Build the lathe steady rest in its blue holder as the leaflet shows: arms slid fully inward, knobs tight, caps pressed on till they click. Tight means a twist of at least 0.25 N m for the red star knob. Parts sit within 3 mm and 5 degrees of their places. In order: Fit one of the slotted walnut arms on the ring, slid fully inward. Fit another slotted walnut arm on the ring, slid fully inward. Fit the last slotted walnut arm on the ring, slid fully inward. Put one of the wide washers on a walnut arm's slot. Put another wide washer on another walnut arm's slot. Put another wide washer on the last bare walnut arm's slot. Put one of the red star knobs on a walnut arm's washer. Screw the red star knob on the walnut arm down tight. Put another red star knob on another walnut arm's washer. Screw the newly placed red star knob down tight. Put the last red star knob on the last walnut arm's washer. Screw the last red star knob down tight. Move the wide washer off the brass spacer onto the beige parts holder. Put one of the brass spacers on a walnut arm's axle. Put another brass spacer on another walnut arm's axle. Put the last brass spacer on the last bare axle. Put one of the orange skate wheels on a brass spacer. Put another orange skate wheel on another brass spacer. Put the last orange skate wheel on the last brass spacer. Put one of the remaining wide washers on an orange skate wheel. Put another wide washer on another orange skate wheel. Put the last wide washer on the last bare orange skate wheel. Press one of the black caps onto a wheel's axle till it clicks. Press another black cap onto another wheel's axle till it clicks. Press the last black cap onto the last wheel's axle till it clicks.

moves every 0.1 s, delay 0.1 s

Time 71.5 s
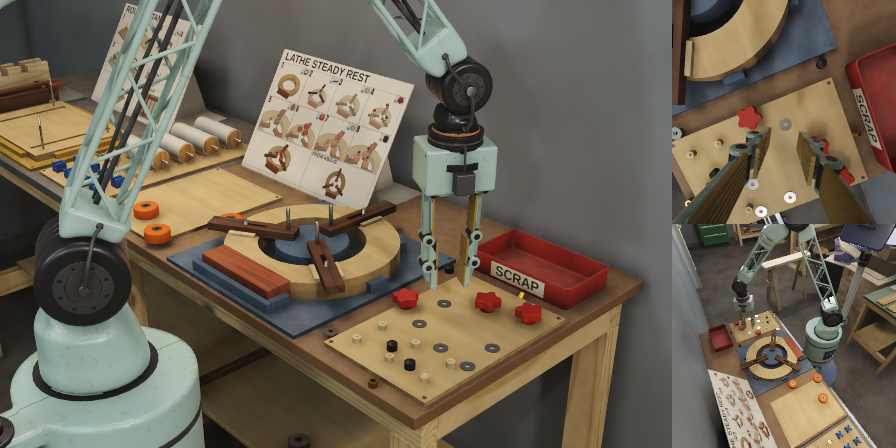C525 R548689600499600501598500521045e471518579

R501501501506494507500
R501502502508492509500
R502502501509491509500
R501502501510491510500
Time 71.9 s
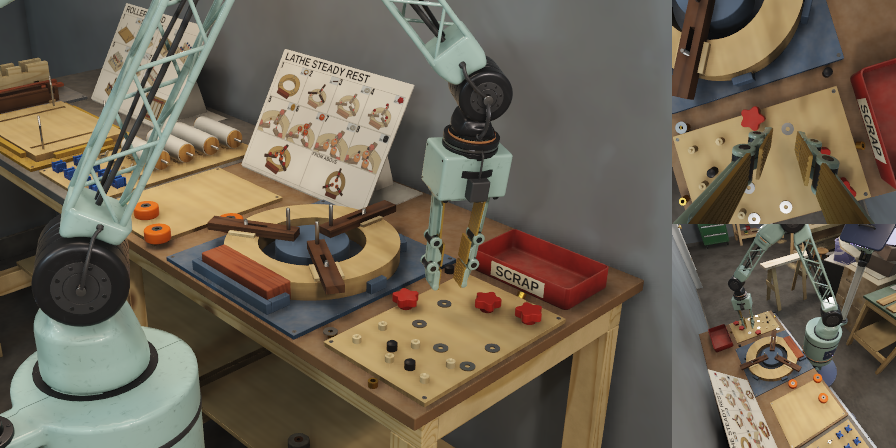C525 R548690600489599508595508530039e476520577

R501502501511491510500
R502503501511491509500
R501502501512492509500
R501501501512492509500
